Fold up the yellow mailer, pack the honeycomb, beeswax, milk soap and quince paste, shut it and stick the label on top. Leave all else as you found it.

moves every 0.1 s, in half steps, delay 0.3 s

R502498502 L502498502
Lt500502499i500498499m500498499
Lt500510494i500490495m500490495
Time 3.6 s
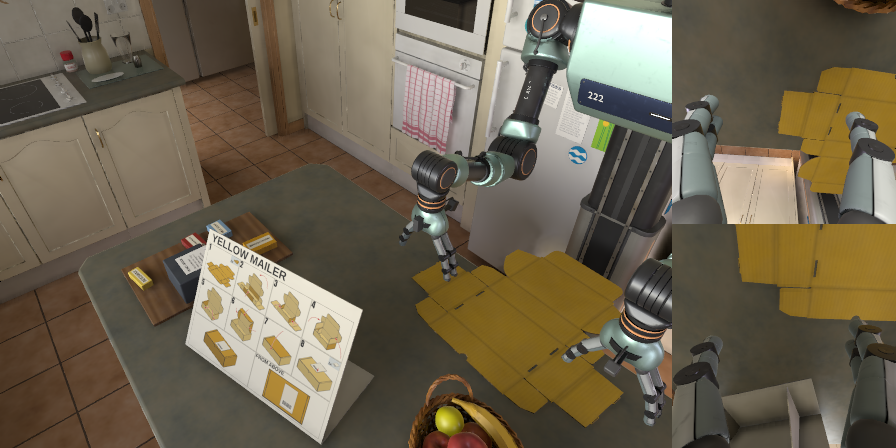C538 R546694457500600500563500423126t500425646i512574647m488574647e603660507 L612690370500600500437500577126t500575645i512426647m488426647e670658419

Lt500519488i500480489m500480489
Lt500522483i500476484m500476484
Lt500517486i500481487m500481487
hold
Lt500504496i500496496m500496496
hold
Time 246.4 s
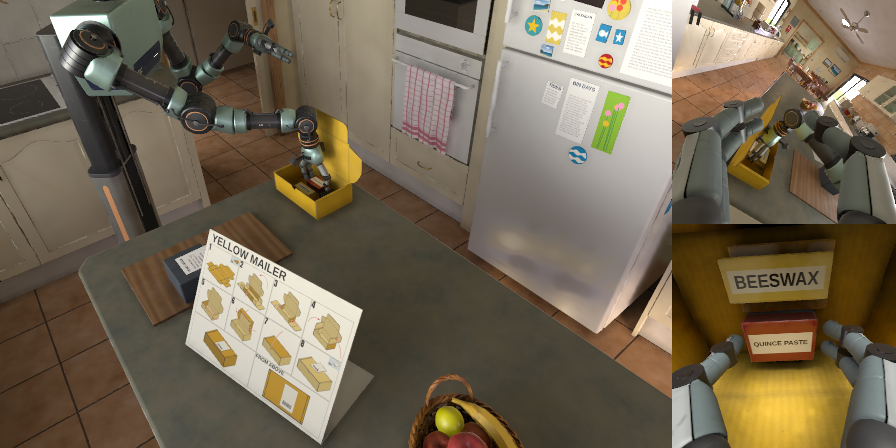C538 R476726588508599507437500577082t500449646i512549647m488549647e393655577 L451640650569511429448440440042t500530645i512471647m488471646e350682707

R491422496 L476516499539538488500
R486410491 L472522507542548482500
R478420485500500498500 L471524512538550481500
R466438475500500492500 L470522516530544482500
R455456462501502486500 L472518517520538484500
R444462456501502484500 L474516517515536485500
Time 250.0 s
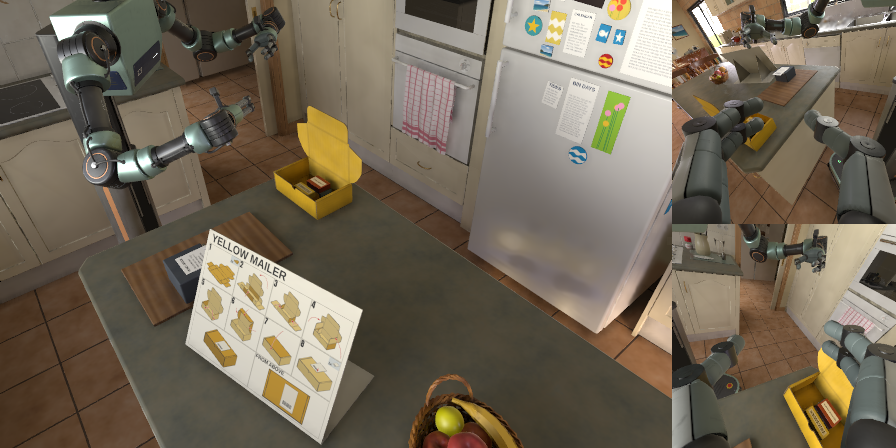C538 R421649569491526596594469517082t500449646i512549647m488549647e350659511 L426650677483525405408531525042t500530645i512471647m488471646e360659741

hold
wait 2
B500502498
B501506494
B502513488
B503520481
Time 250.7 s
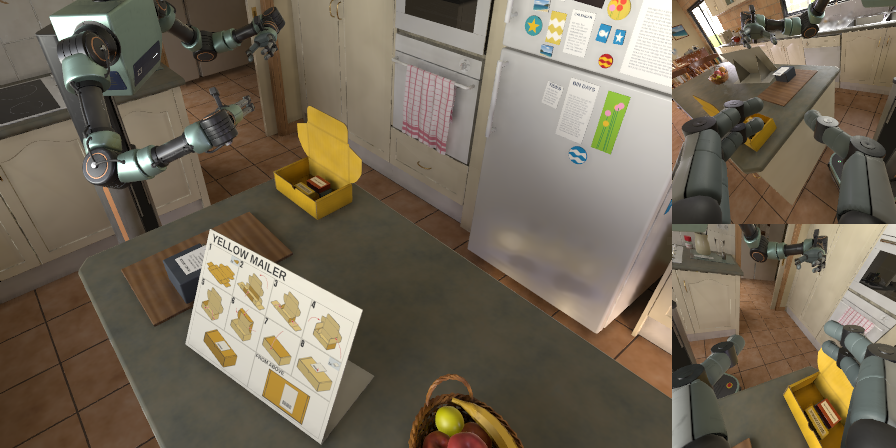C538 R420650568491526596594469517082t500449646i512549647m488549647e350659511 L426650677483526405408531525042t500530645i512471647m488471646e360659741

B503526474
B504531469
B506538463
B507543458
B508549451
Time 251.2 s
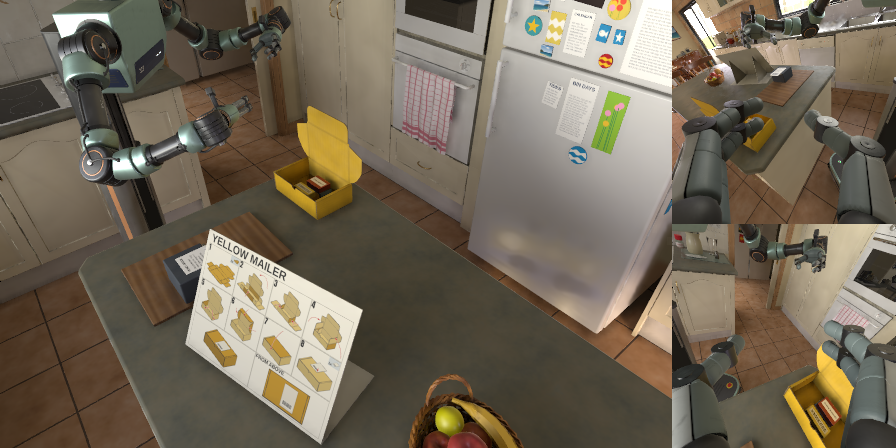C538 R418650571498526597595469510082t500449646i512549647m488549647e343659520 L431650678477526406410531531042t500530645i512471647m488471646e371659748

B509553447
B510557443
B511560440
B512564435
B512566433
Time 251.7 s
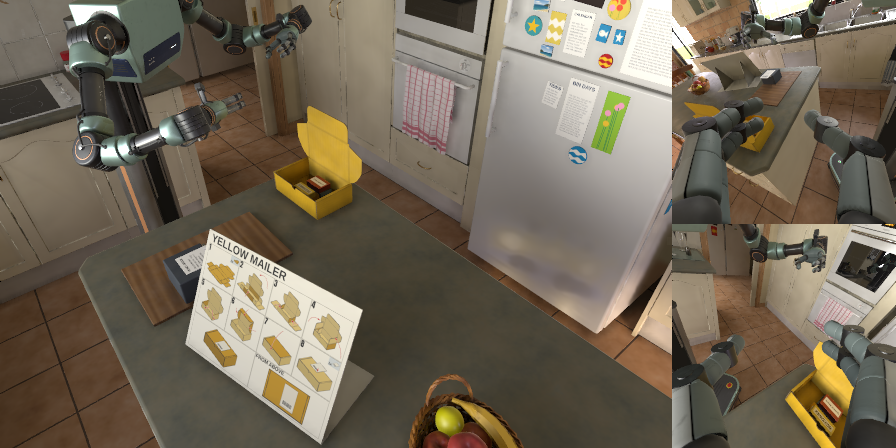C538 R413650578515526596595469494082t500449646i512549647m488549647e329659543 L444650682461526412417531546042t500530645i512471647m488471646e399660761

B513570430
B514573428
B514573428
B514572428
B514572427
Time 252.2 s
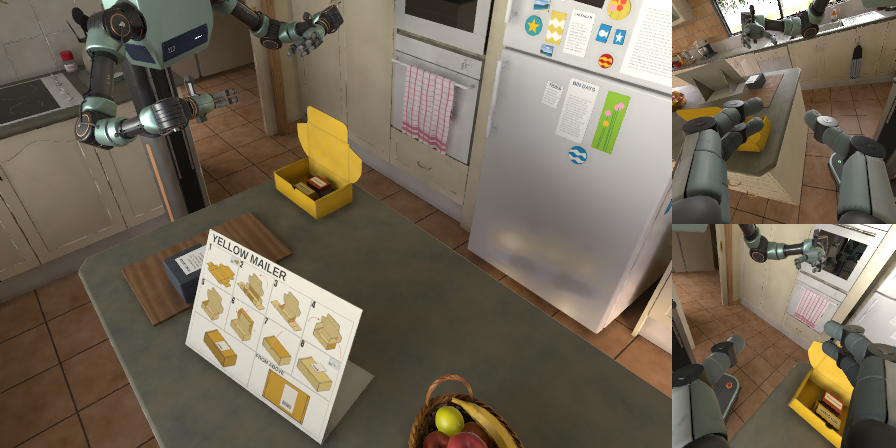C538 R407649592540526588590469468082t500449646i512549647m488549647e318659578 L466650683438526426433531567042t500530645i512471647m488471646e441660771

B513571428
B513570429
B513569431
B512567434
B511563437
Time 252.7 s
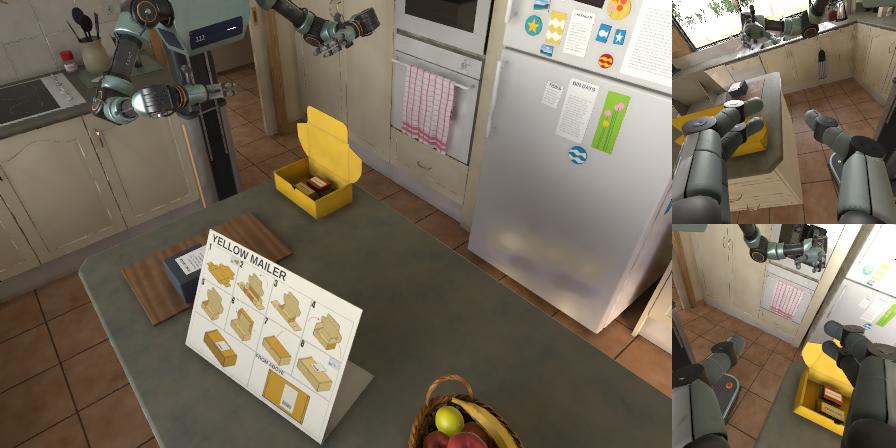C538 R407649606562526574578469445082t500449646i512549647m488549647e316659616 L487650679420525445453531583042t500530645i512471647m488471646e487660770

B511562438
B510556443
B509552448
B508548452
B507544457
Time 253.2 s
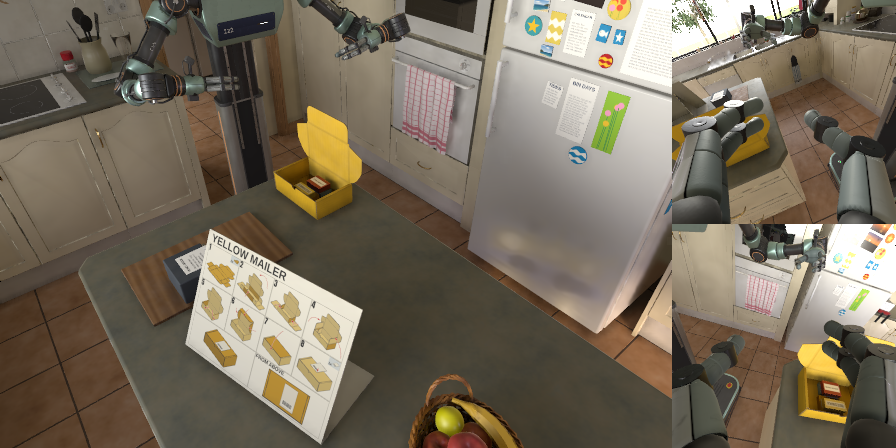C538 R409649618577526559564469430082t500449646i512549647m488549647e323659649 L503650671410525464472531591042t500530645i512471647m488471646e525660759

B506538462
B505532468
B504525474
B503519481
B502513487
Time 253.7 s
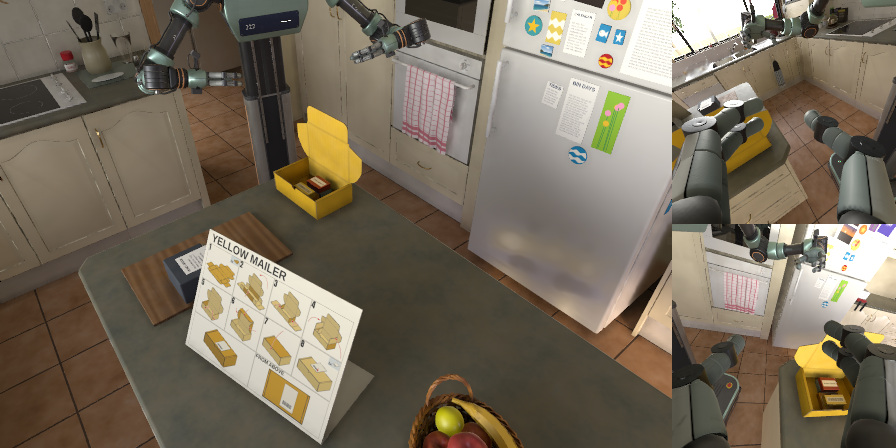C538 R413649626586526544551469420082t500449646i512549647m488549647e332659670 L515650662405525480488531594042t500530645i512471647m488471646e548659747

B500507494
B500503496
B502506493
B504513487
B506520480
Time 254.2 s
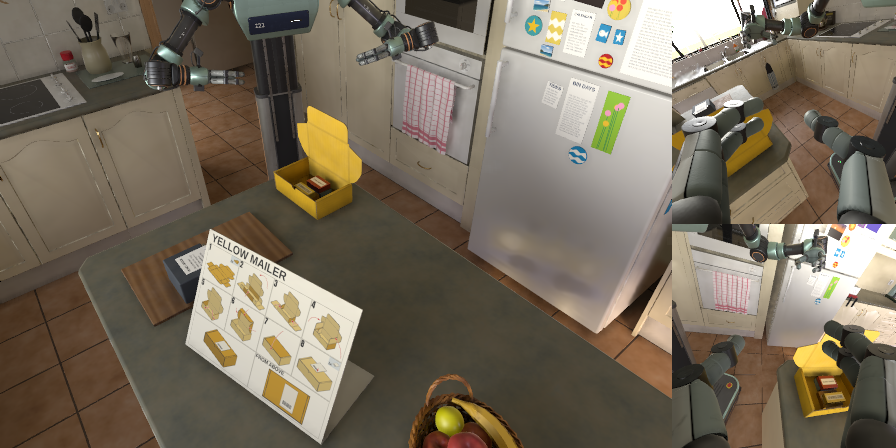C538 R413649628588526540547469417082t500449646i512549647m488549647e335659675 L517650659405525484492531595042t500530645i512471647m488471646e554659743

B508526473
B510532467
B511538461
B513542455
B516548449
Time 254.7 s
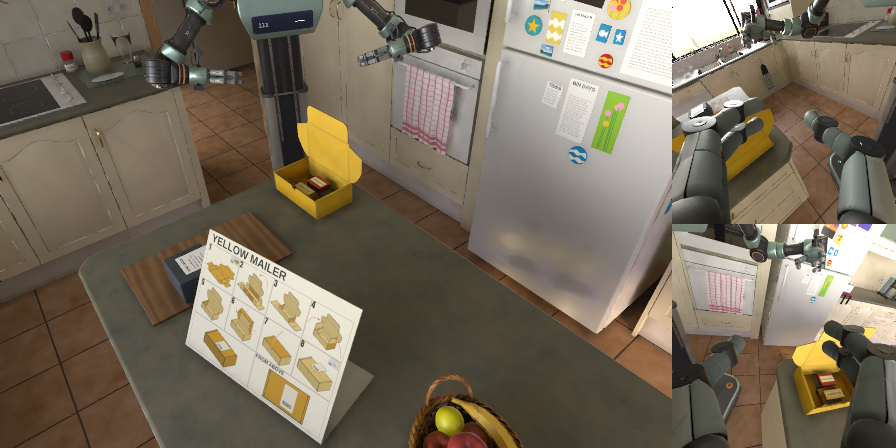C538 R415650630591526533540469414082t500449646i512549647m488549647e342660683 L521650652404526492500531595042t500530645i512471647m488471646e566660732

B517553444
B519557440
B520560436
B522563433
B522565431
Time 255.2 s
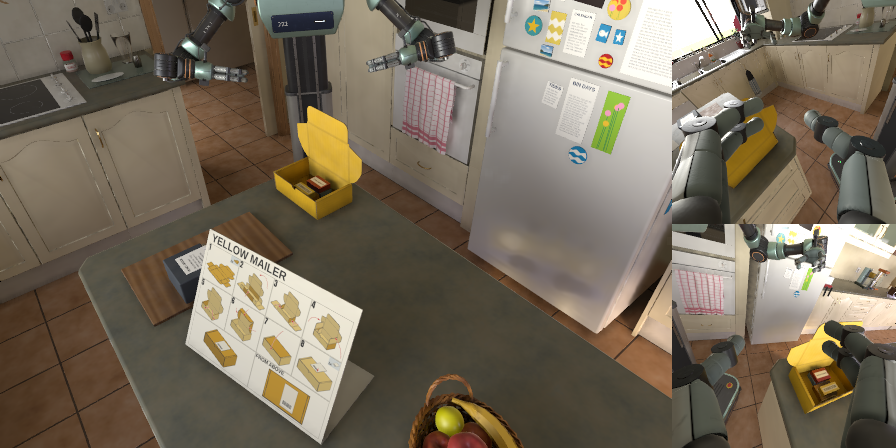C538 R419650634595526517525469408082t500449646i512549647m488549647e358659700 L527650638404526508516531594042t500530645i512471647m488471646e587660705

B523567429
B523568427
B525570425
B524569427
B524569426
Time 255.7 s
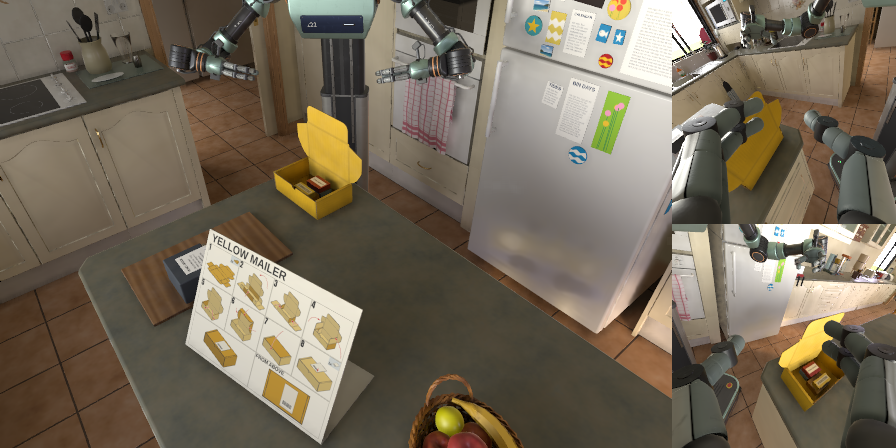C538 R428649637596526492500469405082t500449646i512549647m488549647e386659718 L533650614409525533540531586042t500530645i512471647m488471646e609660662

B524569426
B523567429
B522564432
B521561435
B520559437
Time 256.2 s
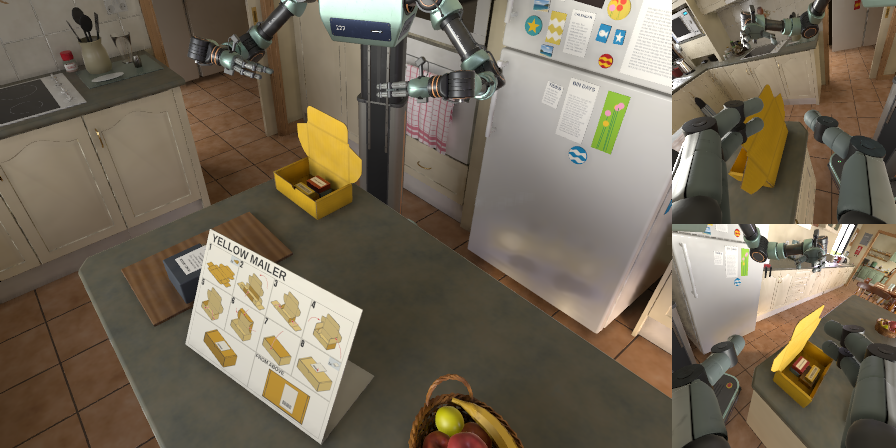C538 R437649639590526466474469408082t500449646i512549647m488549647e419659727 L532650587422525557562531572042t500530645i512471647m488471646e618660614

B518555441
B516550446
B514545453
B513541457
B511534464
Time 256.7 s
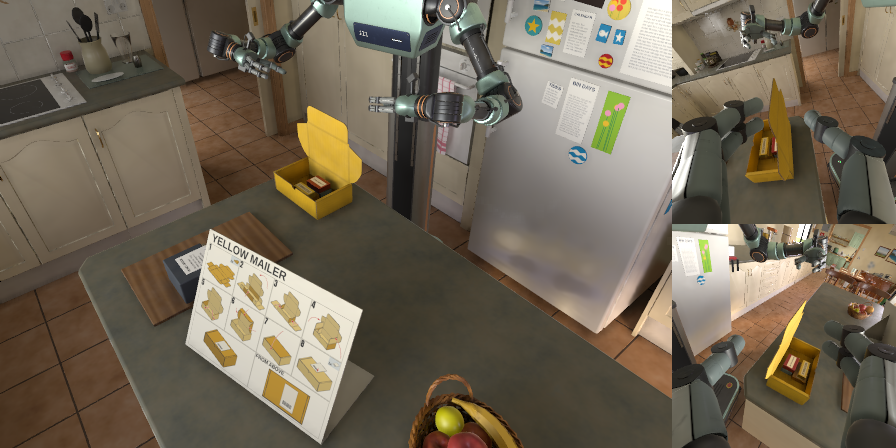C538 R446649637579526445452469418082t500449646i512549647m488549647e447659729 L525650563438525574578531554042t500530645i512471647m488471646e615660573

B509529469
B507523476
B505517482
B503510489
hold
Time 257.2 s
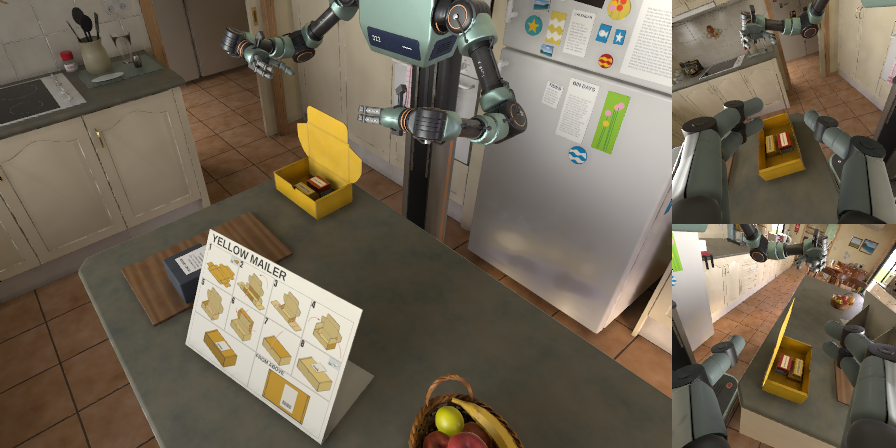C538 R450649636571526435442469425082t500449646i512549647m488549647e463659726 L519650552448525582584531544042t500530645i512471647m488471646e610659550

hold
hold
hold
hold
hold
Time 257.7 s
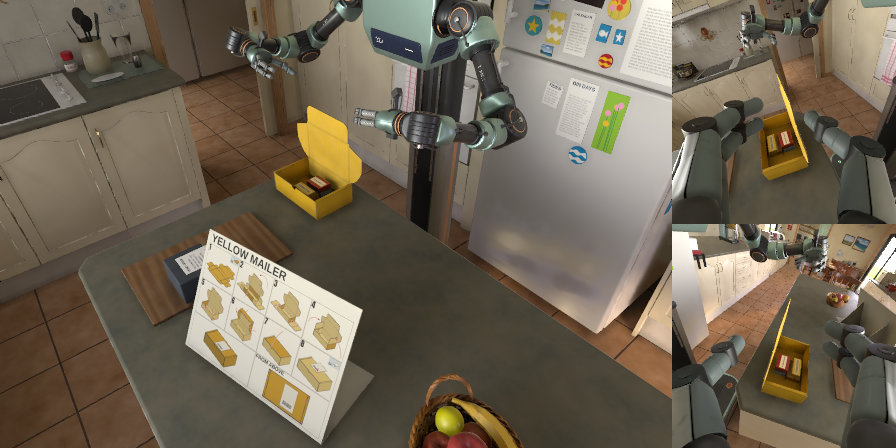C538 R450649636570526433441469426082t500449646i512549647m488549647e465659726 L517650551450525583585531542042t500530645i512471647m488471646e609659547

hold
hold
hold
R513536495503508486500t500506500i500496500m500496500 L496536518514492493500t500495500i500505500m500505500
R526576485508516471500t500513500i500489500m500489500 L494576529527484487500
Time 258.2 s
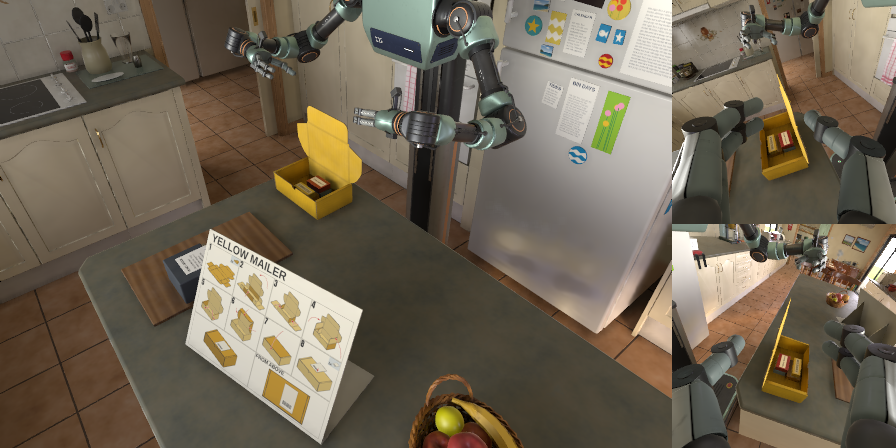C538 R450649636570526433441469426082t500449646i512549647m488549647e465659726 L517650551450525583585531542042t500530645i512471647m488471646e609659547

R535590480509518467500i500489500m500489500 L493592533532482484500t500499500i500501500m500501500
R535590480509518467500i500488500m500488500 L493590535530482484500t500493498i500506498m500505499
R535574477508516471500t500510500i500488500m500488500 L486572538525484487500t500499500i500501500m500501500
R535560470507512475500t500511500i500488500m500488500 L480556541521486488500t500495499i500504499m500504499
R536536464503508486500t500511500i500494500m500494500 L473532543512492492500t500502501i500499501m500500501
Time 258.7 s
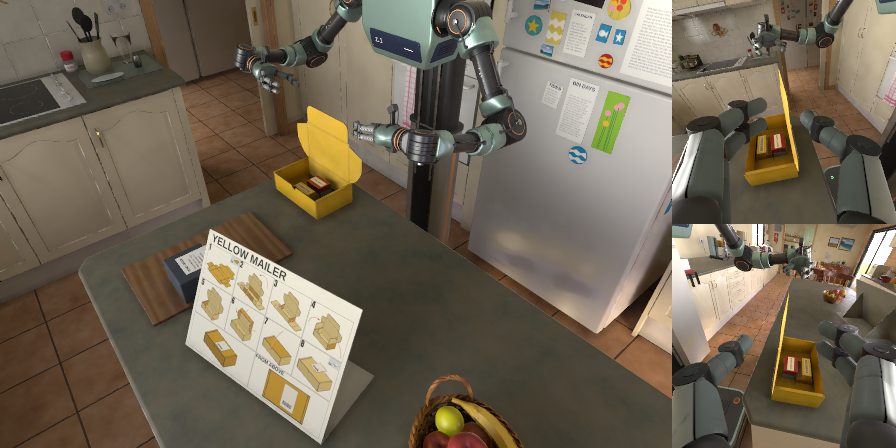C538 R456667632566514426427489433059t500462646i512537647m488537647e477668727 L515667558442514580581511557033t500525645i512475646m488475646e613668558

R537516458t500505500i500494500m500494500 L469514545
R538502455t500503499i500496499m500496499 L464504546500500500500
R538498455t500509497i500491498m500491498 L464500548
R540498455t500504499i500497499m500497499 L466498548
R539498459t500508498i500495499m500494499 L469496545
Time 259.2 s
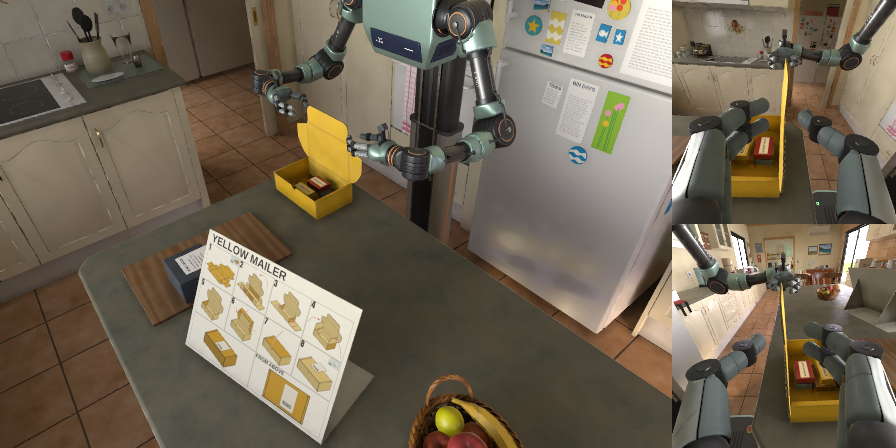C538 R465676621562508422422499437035t500473646i512525647m488525647e489678718 L507676569438509578578500563031t500525645i512476647m488476647e607677571

R525496477t500496502i500503501m500503501 L482496527
R509498494
hold
Rt500498500
hold
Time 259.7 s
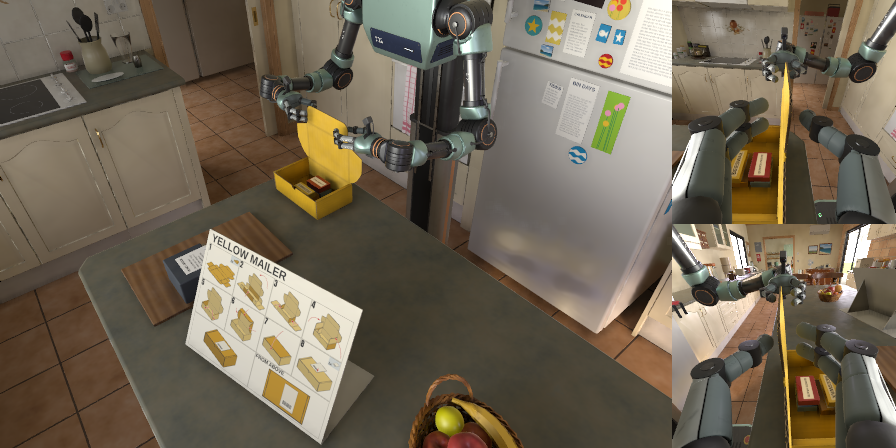C538 R472676613562509422422499437026t500478645i512522646m488521646e496682710 L500676578438509578578500563031t500525646i512476647m488476647e601681579

hold
R502498500t500505500i500495500m500495500 Lt500495500i500506500m500506500
hold
Rt500505500i500495500m500495500 Lt500495500i500506500m500506500
Rt500505500i500495500m500495500 Lt500495500i500506500m500506500
Rt500505500i500495500m500495500 Lt500495500i500506500m500506500
Rt500505500i500495500m500495500 Lt500495500i500506500m500506500
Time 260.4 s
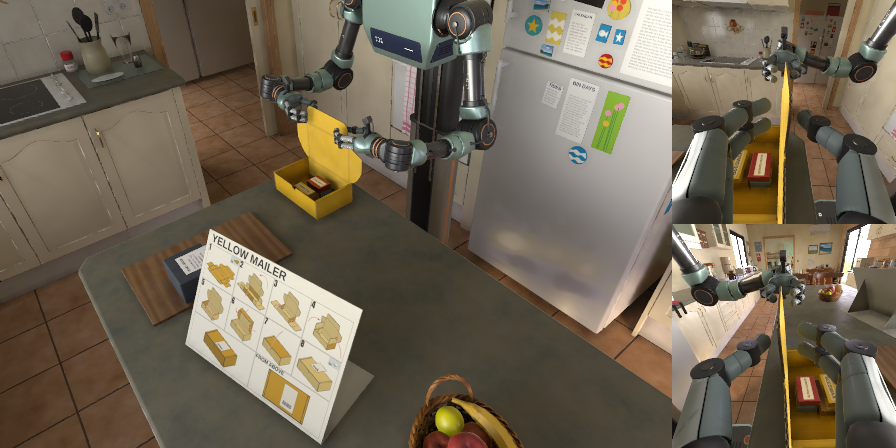C538 R472676613562509422422499437023t500480645i512519647m488519647e495682710 L500676578438509578578501563021t500520646i512482647m488482647e601681579

Rt500505500i500495500m500495500 Lt500495500i500506500m500506500
Rt500505500i500495500m500495500 Lt500495500i500506500m500506500
Rt500505500i500495500m500495500 Lt500495500i500506499m500506499
Rt500505500i500495500m500495500 Lt500495500i500506499m500506499
Rt500505500i500495500m500495500 Lt500499500i500502500m500502500
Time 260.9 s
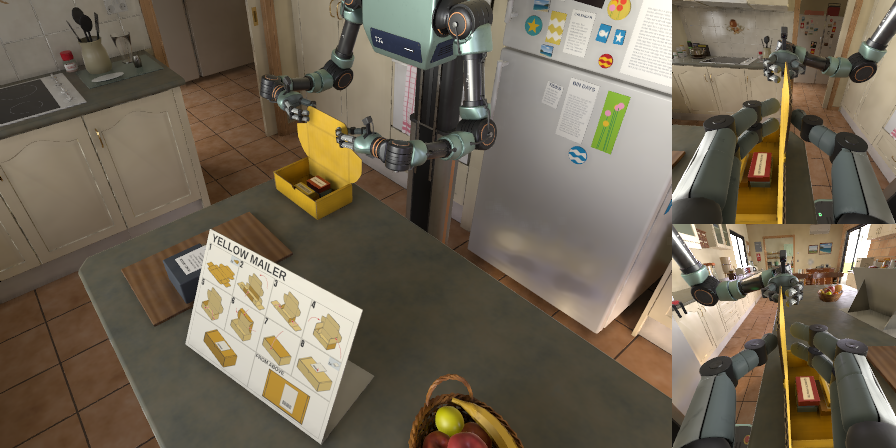C538 R472676613562509422422499437008t500487645i512512647m488512647e495682710 L500676578438509578578501563005t500513646i512490647m488490647e601681579

Rt500499500i500495500m500495500 Lt500491496i500507497m500507497
Rt500508496i500494497m500494497 Lt500483490i500513493m500514492
Rt500517490i500488493m500488493 Lt500477486i500518490m500519489
Rt500524486i500484491m500483491 Li500517491m500518491
Rm500484491 L502500500
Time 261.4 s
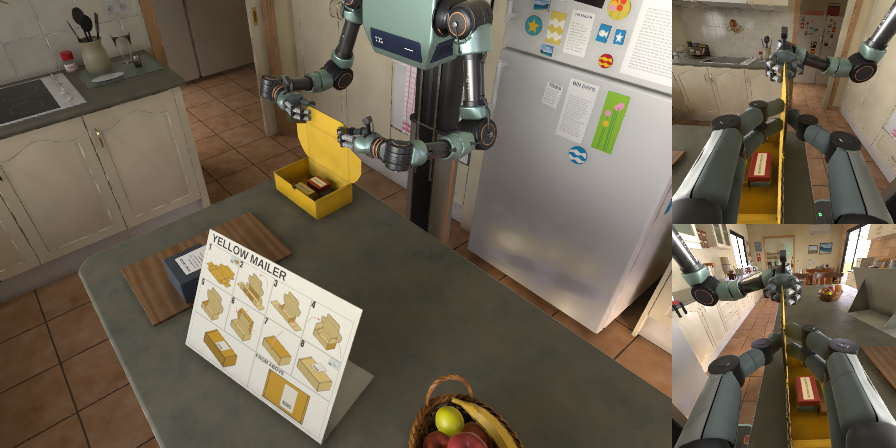C538 R472676613562509422422499437000t500490646i512507647m488507647e495682710 L500676578438509578578501563000t500509645i512494646m488494646e601681579

Ri500484492
Rm500483492 Lm500518491
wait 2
R494500499516500481500 L497500495516500481500
R489502494532500462500 L490502490530500461500
R486504491538500453500 L486504487538500453500
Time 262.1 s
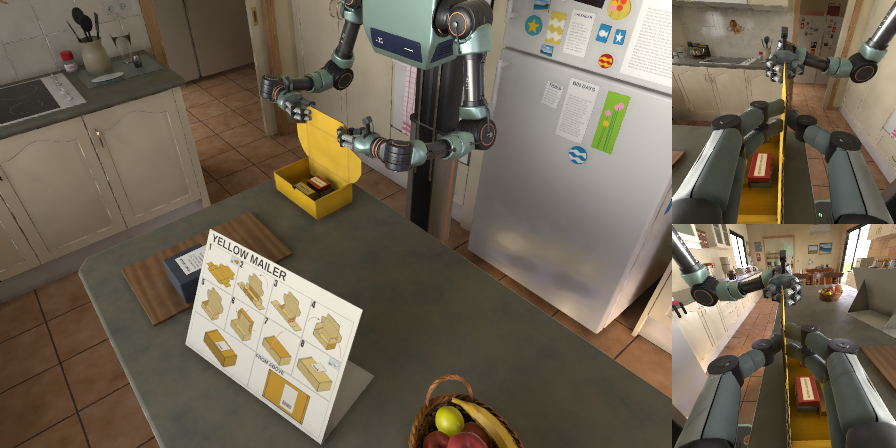C538 R472676612562509422422501437000t500492644i512506646m488507646e496682709 L500676578438509578578498563000t500509645i512495646m488494646e600681579

R484506491539500451500 L486506487539500451500
R487508491540500451500 L488508489539500451500
R489510494540500453500t500522488m500482491 L489510492538500453500
R489514496540500451500 L493514493539500451500
R491516496539500451500 L493516493539500451500
